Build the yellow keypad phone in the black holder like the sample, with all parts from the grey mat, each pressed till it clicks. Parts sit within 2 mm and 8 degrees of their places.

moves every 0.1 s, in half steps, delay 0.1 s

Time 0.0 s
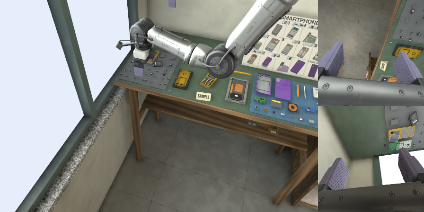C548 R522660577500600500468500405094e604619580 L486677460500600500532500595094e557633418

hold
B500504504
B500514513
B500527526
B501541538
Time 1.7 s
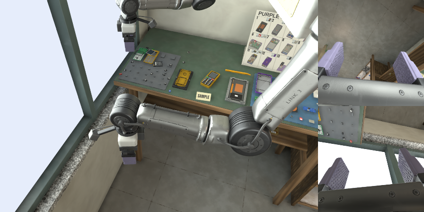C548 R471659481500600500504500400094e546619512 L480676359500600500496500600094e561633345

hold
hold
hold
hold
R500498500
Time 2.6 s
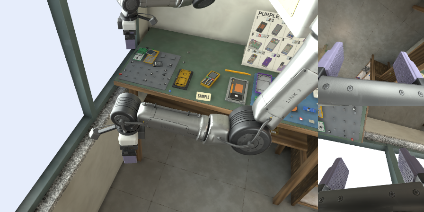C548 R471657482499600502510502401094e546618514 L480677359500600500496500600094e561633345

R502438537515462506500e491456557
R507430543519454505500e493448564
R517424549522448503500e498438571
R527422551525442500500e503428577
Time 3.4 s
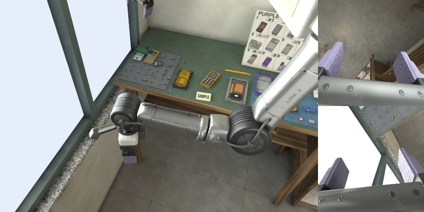C548 R482628502487595528574528438094e547593542 L480677359500600500496500600094e561633345

R583442560530446476500e538410564
R587448557527450471500e543416555
R586454553523456470500e546422548
R584458546521462472500e548430540
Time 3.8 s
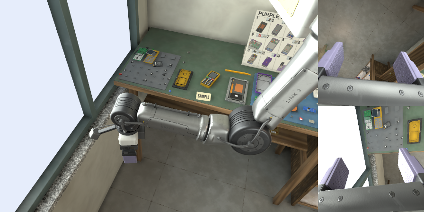C548 R499616514490590542595521477094e555575555 L480677359500600500496500600094e561633345

R577466538518468473500e542440530
R567472530514474476500e538448523
R554480525511482480500
R539486517508488485500
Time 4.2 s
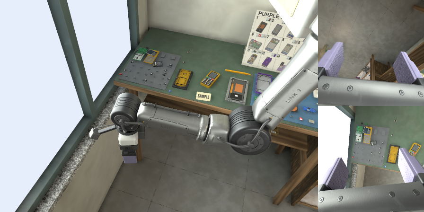C548 R514609521495586551600505500094e564561562 L480677359500600500496500600094e561633345

R521492509504494493500
R508496502501498496500
hold
hold
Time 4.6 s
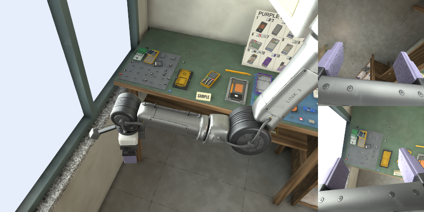C548 R519607523498585553600500505094e568558563 L480677359500600500496500600094e561633345

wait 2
R500506500 L500506500
R500514500e500510500 L500514500e500514500
R500524500e502522500 L500522500e500526500
R500530500e502532500 L500530500e500536500
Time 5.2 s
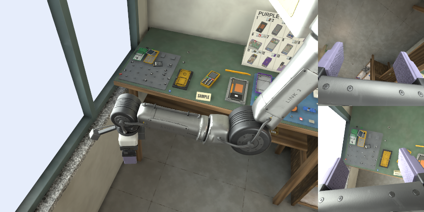C548 R518609523498585553600500504094e568559563 L480678359500600500496500600094e561633345

R500538500e502538500 L500538500e500540500
R500546500e502544500 L500548500e500544500
R500554500e500548500 L502554500e500544500
R500552500e500546500 L500552500e500542500
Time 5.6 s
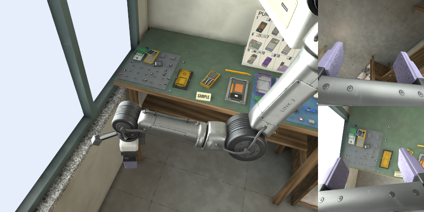C548 R519617523498585553600500504094e568567563 L480686359500600500496500600094e561642345

R500546500e500544500 L500546500e500542500
R500542500e502542500 L500540500e500542500
R500542500e500542500 L500542500e500542500
R500540500e500540500 L500540500e500542500
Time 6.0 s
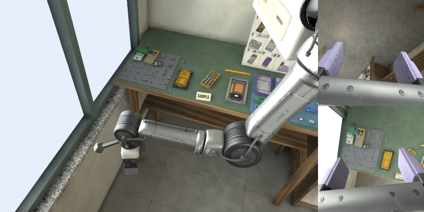C548 R518627523498585553600500504094e568576563 L480696359500600500496500600094e561650345

R500540500e500542500 L500542500e500542500
R500540500e502542500 L500540500e500542500
R500544500e500542500 L500544500e500542500
R500544500e500542500 L500542500e500542500
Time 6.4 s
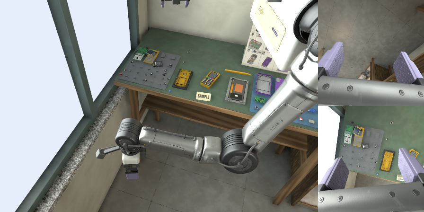C548 R519636523498585553600500504094e568585563 L480705359500600500496500600094e561659345

R500540500e500542500 L500540500e500542500
R500538500e500540500 L500538500e500542500
R500542500e500542500 L500544500e500542500
R500542500e500542500 L500544500e500542500
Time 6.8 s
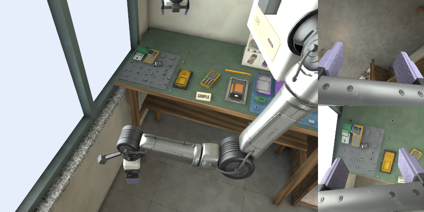C548 R519644523498585553600500504094e568594563 L480714359500600500496500600094e561668345

R500544500e500542500 L500544500e500542500
R500542500e500542500 L500540500e500542500
R500542500e500542500 L500542500e500542500
R500542500e500542500 L500542500e500542500
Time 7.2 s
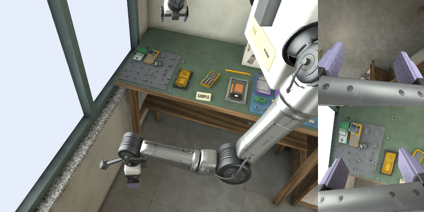C548 R518653523498585553600500504094e568603563 L480723359500600500496500600094e561677345

R500542500e500542500 L500542500e500542500
R500540500e500542500 L500540500e500542500
R500540500e500542500 L500540500e500542500
R500540500e500542500 L500540500e500542500
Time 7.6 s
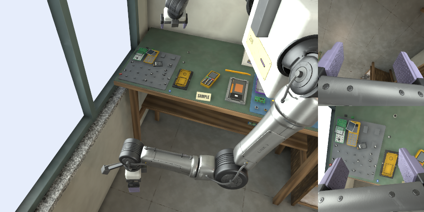C548 R519662523498585553600500504094e568612563 L480731359500600500496500600094e561686345

R500542500e500542500 L500540500e500542500
R500544500e500542500 L500542500e500542500
R500540500e500542500 L500542500e500542500
R500534500e502538500 L500536500e500542500
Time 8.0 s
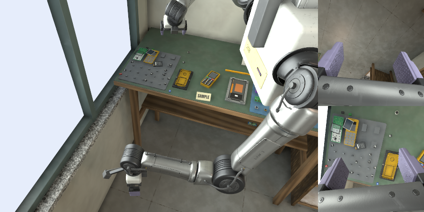C548 R519671523498585553600500504094e568620563 L480740359500600500496500600094e561694345

R500526500e502534500 L500526500e500538500
R500516500e500522500 L500514500e500524500
L500506500e500510500
hold
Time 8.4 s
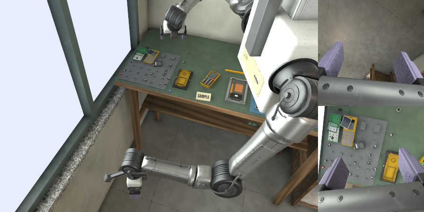C548 R519676523498585553600500504094e568627563 L480746359500600500496500600094e561702345

hold
R503502515
R506502534
R511500568
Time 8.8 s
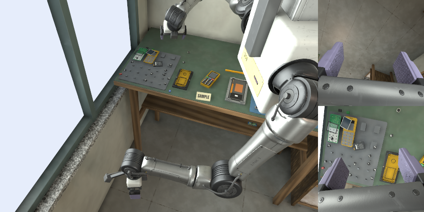C548 R519677525498585553600500504094e569627564 L480746359500600500496500600094e561702345

R513500593
R517500613
R518500617500500502500
R515500602
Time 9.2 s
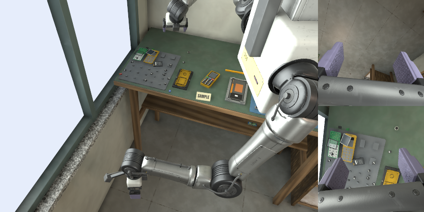C548 R522677545498585553600500504094e583614567 L480746359500600500496500600094e561702345

R512500581
R507500549
R503500523
R501502504
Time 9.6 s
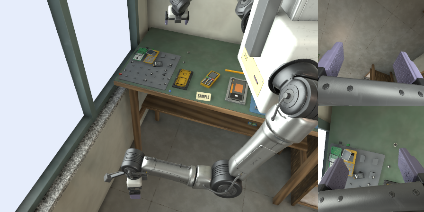C548 R525677559498585553600500504094e593603566 L480746359500600500496500600094e561702345

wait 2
R500500500
R498500500
R487500495
R470500489
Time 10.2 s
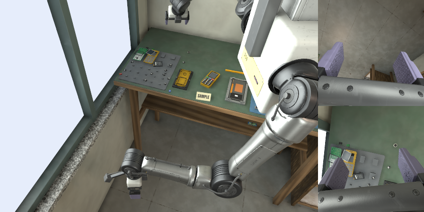C548 R525677559497585553600500504094e593603566 L480746359500600500496500600094e561702345

R444500477
R419500467
R401500458
R393500457
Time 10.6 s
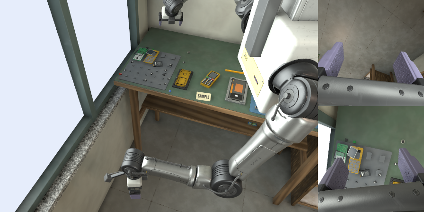C548 R514677555497585553600500504094e584612567 L480746359500600500496500600094e561702345

R391500456e401578475
R391500456
R391498456
R397500458
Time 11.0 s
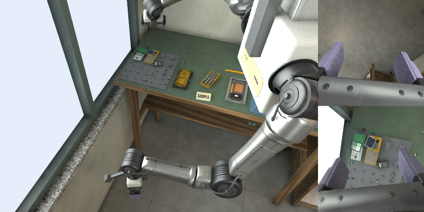C548 R491677547498585553600500504094e563629562 L480746359500600500496500600094e561702345

R412500463
R433502472
R458502484
R481500494
